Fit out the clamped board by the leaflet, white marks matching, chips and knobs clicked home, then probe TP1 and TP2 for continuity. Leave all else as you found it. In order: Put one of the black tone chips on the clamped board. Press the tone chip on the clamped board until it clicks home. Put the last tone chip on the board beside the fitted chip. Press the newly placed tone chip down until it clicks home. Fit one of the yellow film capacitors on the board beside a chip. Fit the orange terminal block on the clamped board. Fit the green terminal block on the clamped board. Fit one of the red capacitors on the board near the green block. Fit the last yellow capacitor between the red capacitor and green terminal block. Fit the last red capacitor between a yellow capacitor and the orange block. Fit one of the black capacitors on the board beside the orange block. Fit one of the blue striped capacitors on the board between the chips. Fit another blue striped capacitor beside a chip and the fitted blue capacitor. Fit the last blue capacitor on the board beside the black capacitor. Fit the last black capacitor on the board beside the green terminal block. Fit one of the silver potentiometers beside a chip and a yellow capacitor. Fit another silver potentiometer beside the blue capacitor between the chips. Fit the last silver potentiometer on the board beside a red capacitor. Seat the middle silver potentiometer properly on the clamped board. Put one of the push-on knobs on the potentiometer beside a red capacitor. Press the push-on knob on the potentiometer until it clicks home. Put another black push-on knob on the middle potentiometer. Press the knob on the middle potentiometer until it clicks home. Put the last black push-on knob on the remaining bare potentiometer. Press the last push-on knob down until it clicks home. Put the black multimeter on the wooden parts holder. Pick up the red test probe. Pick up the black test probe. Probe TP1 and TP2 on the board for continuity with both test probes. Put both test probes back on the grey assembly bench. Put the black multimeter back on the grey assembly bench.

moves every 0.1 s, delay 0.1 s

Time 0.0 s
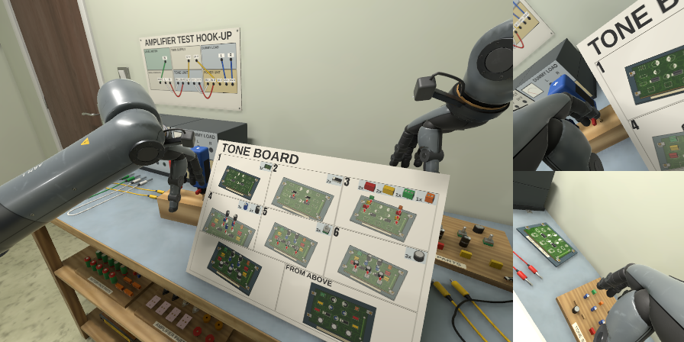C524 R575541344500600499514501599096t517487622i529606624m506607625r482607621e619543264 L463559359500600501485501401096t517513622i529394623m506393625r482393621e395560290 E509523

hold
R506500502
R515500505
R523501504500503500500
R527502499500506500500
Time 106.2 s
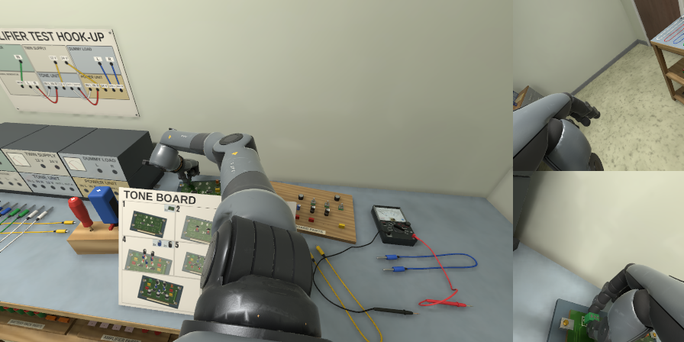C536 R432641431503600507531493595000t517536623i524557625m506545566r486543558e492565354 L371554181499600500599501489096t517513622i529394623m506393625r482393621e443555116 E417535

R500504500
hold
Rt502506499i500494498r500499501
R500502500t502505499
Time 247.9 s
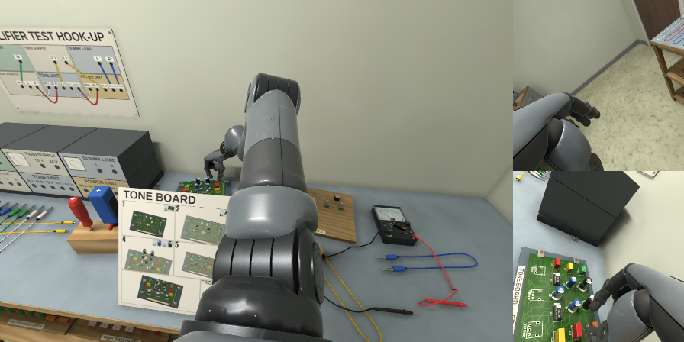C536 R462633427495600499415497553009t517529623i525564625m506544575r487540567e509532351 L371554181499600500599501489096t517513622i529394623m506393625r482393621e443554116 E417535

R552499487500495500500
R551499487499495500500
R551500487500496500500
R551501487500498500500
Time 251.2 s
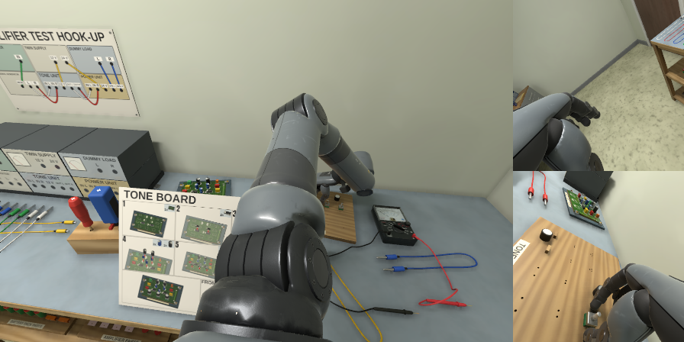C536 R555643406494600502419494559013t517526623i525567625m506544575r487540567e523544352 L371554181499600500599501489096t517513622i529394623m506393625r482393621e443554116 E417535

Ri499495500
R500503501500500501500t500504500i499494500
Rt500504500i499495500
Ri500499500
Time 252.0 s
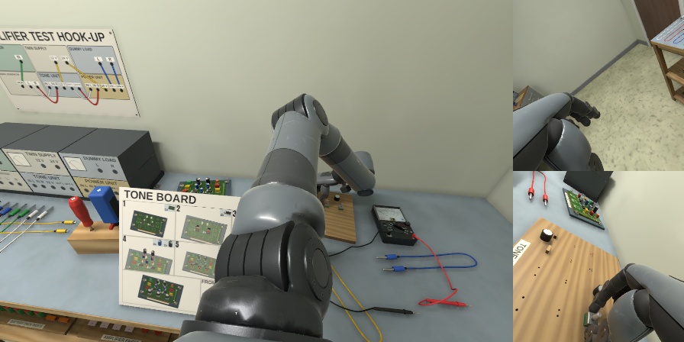C536 R555643406494600502419494559006t517530624i525561625m506544575r487540567e524544352 L371554181499600500599501489096t517513622i529394623m506393625r482393621e443554116 E417535

Rt500508499
Rt501505499i500495499
Rt501509497i499489496m500500498r500501498
Rt502513496i499484495m500500497r500500497
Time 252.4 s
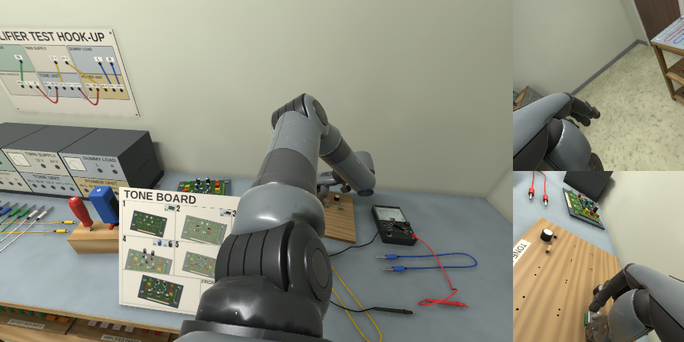C536 R555643406494600502419494559003t516533624i525562626m506544575r487540567e524544352 L371554181499600500599501489096t517513622i529394623m506393625r482393621e443554116 E417535

R499502501t502515495i499485494
R499499501i499487495m500500497r500500497
R499493500m500500497r500500497
R500483500m500500497r500500497
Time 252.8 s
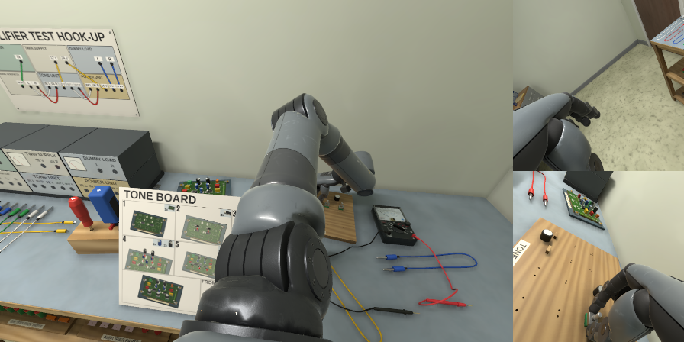C536 R555643406494600502419494559002t515533624i525559625m506544572r487540564e523544352 L371554181499600500599501489096t517513622i529394623m506393625r482393621e443554116 E417535

R497476500t504514496i499487495m500500497r500500497
R483477501500498500500
R468480502500496500500m500500497r500501497
R456486504500496500500
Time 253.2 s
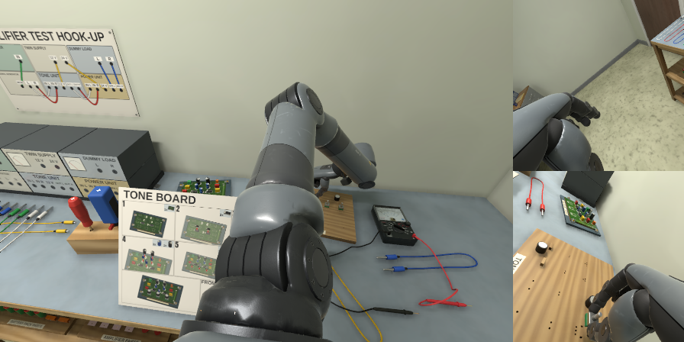C536 R552634406494600502419494558002t515534624i525560625m506544568r487540560e519538351 L371554181499600500599501489096t517513622i529394623m506393625r482393621e442554116 E417535

R450491505500495500500m500500497r500501498
R448494505500494500500
R449495504500494500500
R448496504500495500500m500501499r500501499
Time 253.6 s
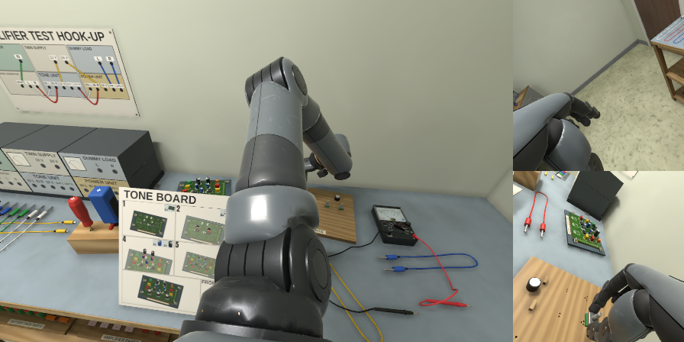C536 R531630407494600502414494551002t515534624i525560625m506544565r487541557e510527349 L371554181499600500599501489096t517513622i529394623m506393625r482393621e443554116 E417535

R447497505499495500500
R447498505500495500500
R448498505500495500500
R448499505500494500500
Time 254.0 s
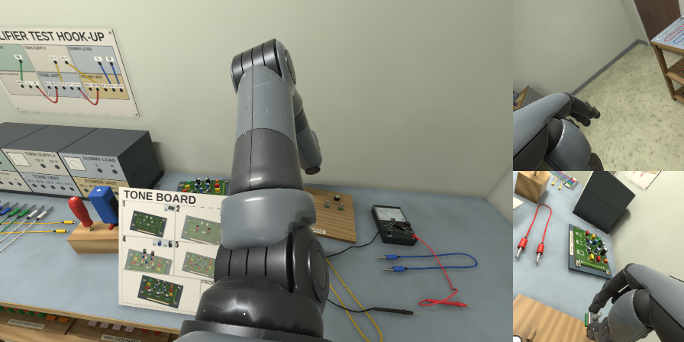C536 R508629409494600501411494545002t515534624i525560625m506545564r486542557e505521345 L371554181499600500599501489096t517513622i529394623m506393625r482393621e443554116 E417535

R448500505500494501500
R448502505500495501500
R448503505500495500500
R448504505500495500500t505514496
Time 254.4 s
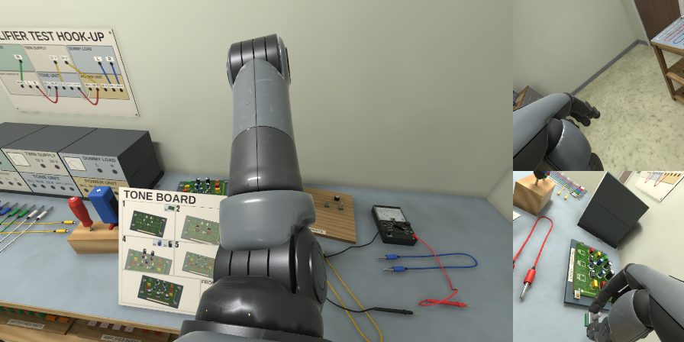C536 R486629411494600500407494537002t515534624i525560625m506545564r486542557e504519344 L371554181499600500599501489096t517513622i529394623m506393625r482393621e443554116 E417535

R449505504501495500500
R454509503501495500500
R462513503500496500500
R479518502
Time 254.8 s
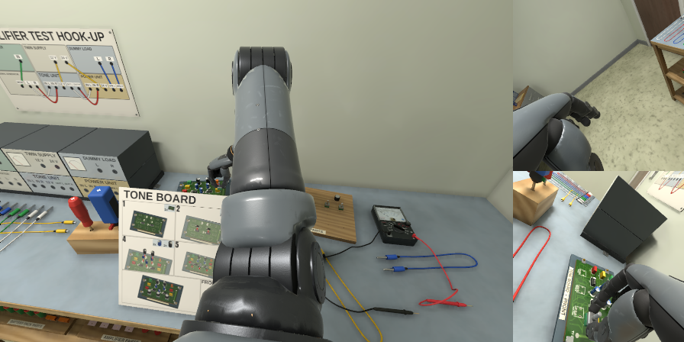C536 R464632412495600500405495530002t516533624i525560625m506545564r486542557e505523347 L371554181499600500599501489096t517513622i529394623m506393625r482393621e443554116 E417535

R494519501
R500512500
R501504500501500501500
hold
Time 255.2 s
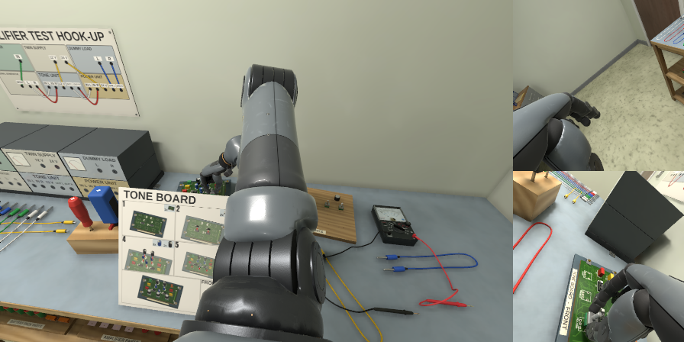C536 R458638412495600499404495528003t516533624i525560625m506545564r486542557e508530350 L371554181499600500599501489096t517513622i529394623m506393625r482393621e443554115 E417535

hold
R500502500
R500505499500501499500
R500505499
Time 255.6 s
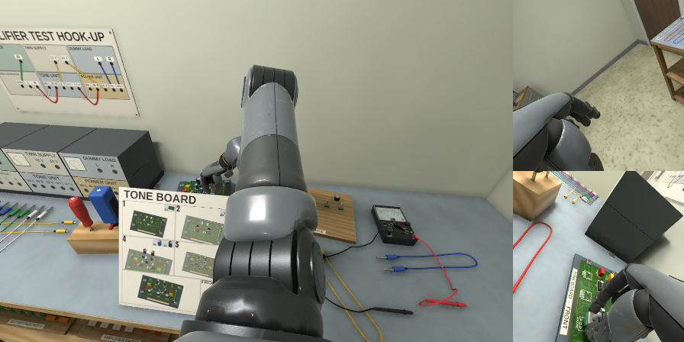C536 R459639412494600500404494528003t516533624i525560625m506545564r486542557e508530350 L371554181499600500599501489096t517513622i529394623m506393625r482393621e443554116 E417535

R500503499
R500502500
R500503500
R500504500
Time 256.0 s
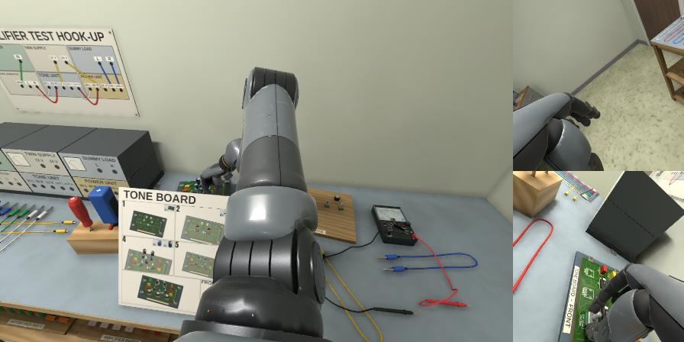C536 R459641412495600500404495529003t516533624i525560625m506545564r486542557e508531350 L371554181499600500599501489096t517513622i529394623m506393625r482393621e443554116 E417535

R500504500
hold
hold
Rt503511497i499490497
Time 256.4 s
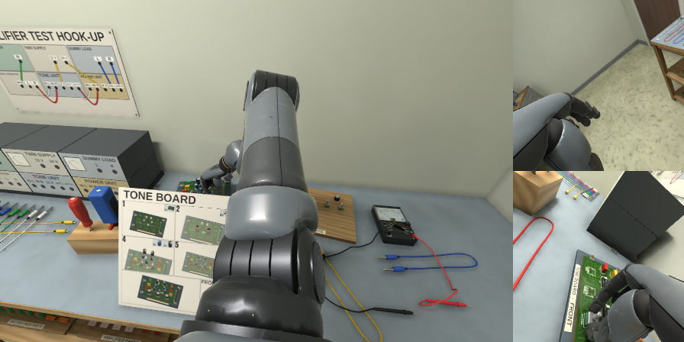C536 R458642412495600500404495529003t516533624i525560625m506545564r486542557e509532351 L371554181499600500599501489096t517513622i529394623m506393625r482393621e443554116 E417535

Rt501504499i500496499
Rt500499500i500501500
Rt500498500i500501500
R500501500t500498500i500501500
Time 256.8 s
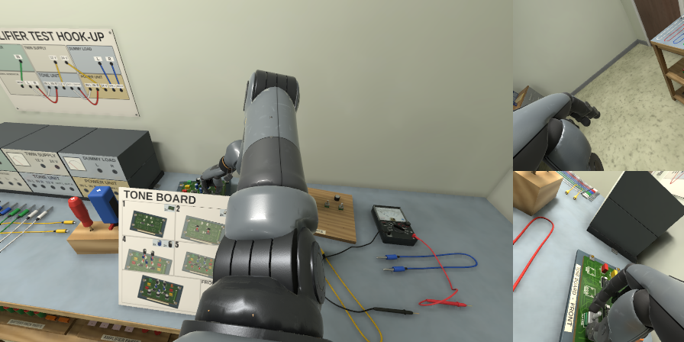C536 R458642412495600500404495529004t516533624i525561625m506545564r486542557e509532351 L371554181499600500599501489096t517513622i529394623m506393625r482393621e443554116 E417535

Rt500497500i500502500
Rt500495500i500504499
Rt500494500
Rt501494500i500501500
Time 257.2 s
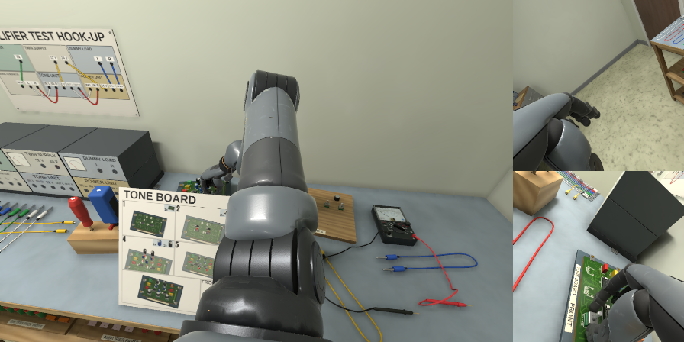C536 R458642412495600500404495529007t516531623i525563625m506545564r486542557e509532351 L371554181499600500599501489096t517513622i529394623m506393625r482393621e443554116 E417535

hold
hold
Rt500497501
R500500500t500498501
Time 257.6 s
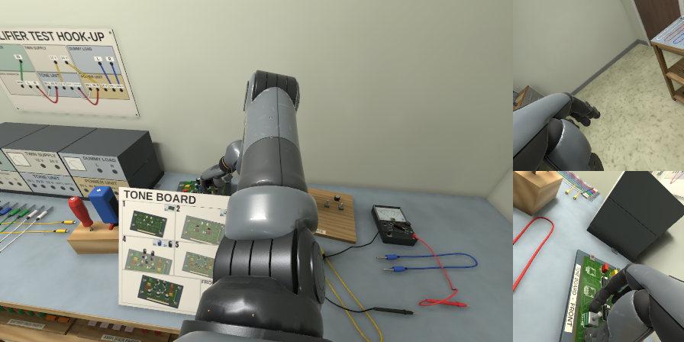C536 R458642412495600500404495529012t517527623i525565625m506545564r486542557e509532351 L371554181499600500599501489096t517513622i529394623m506393625r482393621e443554116 E417535

R500495500
R501489500
R504479500t500501500m500499504r500499503
R510474499500501500500t500502500m500499507r500499505e485475489
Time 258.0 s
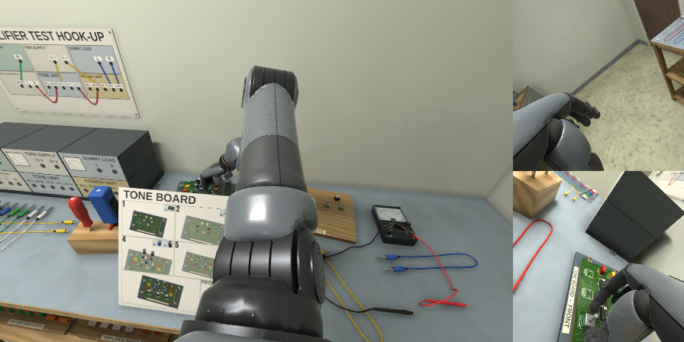C536 R459639412495600500404495529014t517525624i525565625m506545564r486542557e508530350 L371554181499600500599501489096t517513622i529394623m506393625r482393621e443554115 E417535

R527479496500502500500t500503500m500498507r500499505e486476489
R544488494500504500500m500500506r500499506
R553493495500505500500m500500505r500499505
R554495495500504500500r500499504
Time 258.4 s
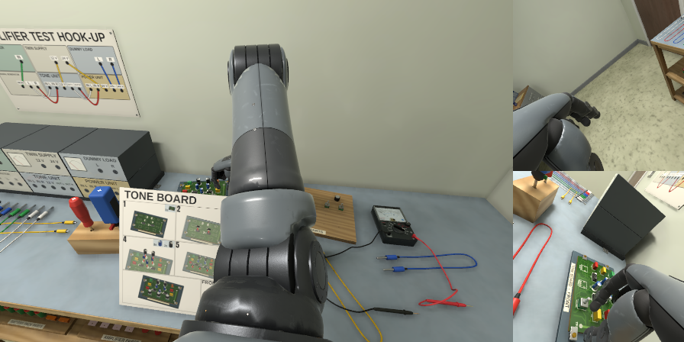C536 R473631411495600501406495533010t517528624i525565625m506543572r487541563e503521346 L371554181500600500599501489096t517513622i529394623m506393625r482393621e443554116 E417535

R555496494499504500500
R554496494499505500500r500500501
R554497494499505500500
R554499494500505500500
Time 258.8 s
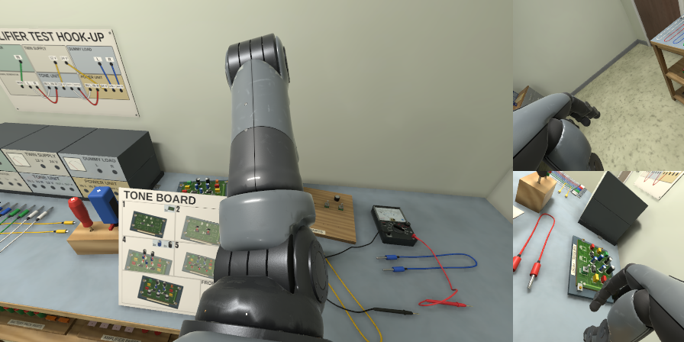C536 R496629409494600501408494540010t517528624i525565625m506544575r487540566e503519344 L371554181499600500599501489096t517513622i529394623m506393625r482393621e443554116 E417535

R554500494500504500500
R554501494499504500500
R554501494499505500500
R554502494500505500500
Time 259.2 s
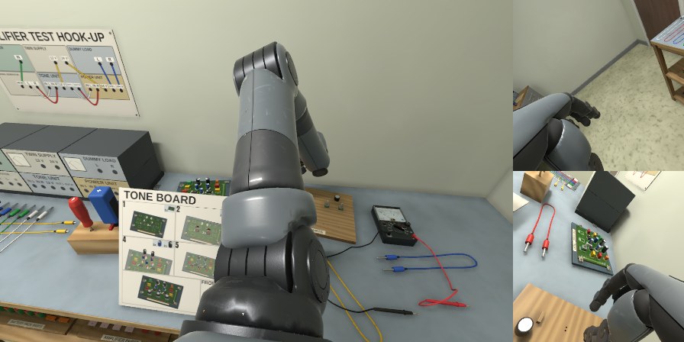C536 R520629407494600501411494546010t517528624i525565625m506544575r487540566e506522346 L371554181499600500599501489096t517513622i529394623m506393625r482393621e443554116 E417535

R554503494500505500500
R554504494500505500500
R554505494500504500500
R553506494500504500500
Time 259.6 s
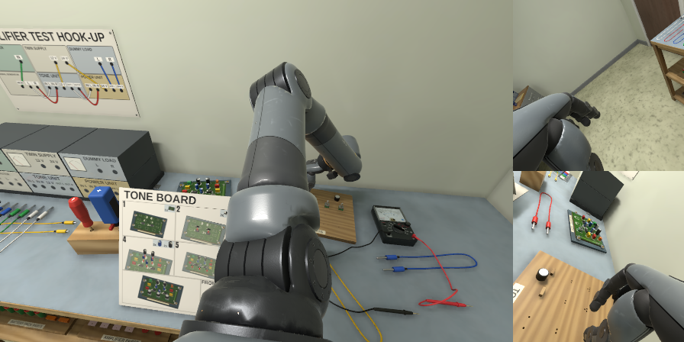C536 R543630404494600502415494552010t517528624i525565625m506544575r487540566e513530350 L371554181499600500599501489096t517513622i529394623m506393625r482393621e443554116 E417535

R551507494500505500500
R546507495500505500500
R535508496
R523509497500502499500
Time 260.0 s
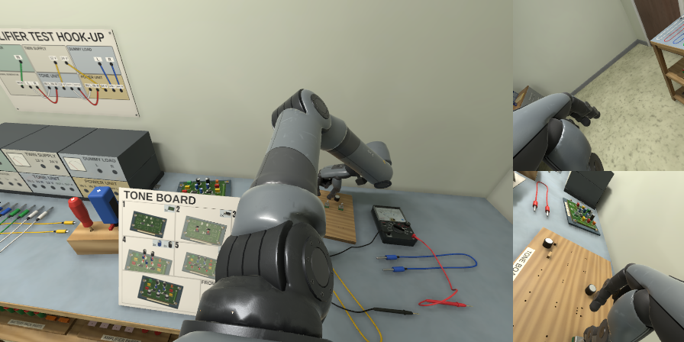C536 R564633402493600502418494558010t517528624i525564625m506544575r487540566e524542351 L371554181499600500599501489096t517513622i529394623m506393625r482393621e443554116 E417535

R511506499
hold
hold
hold
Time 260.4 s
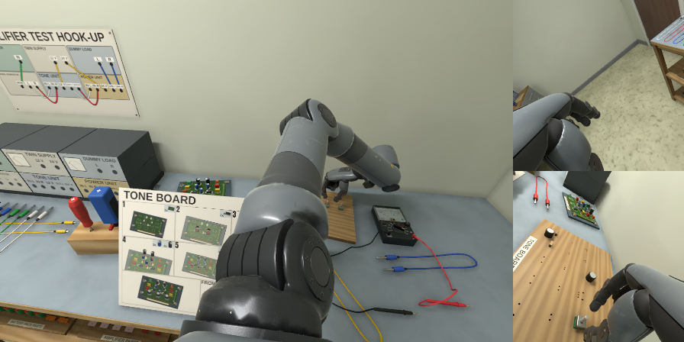C536 R569635402494600502419494559010t517528624i525564625m506544575r487540566e528546351 L371554181499600500599501489096t517513622i529394623m506393625r482393621e443554116 E417535

R497506500t500499500i500502500
R494512501t500498500
R495515500i500502500
R498515500
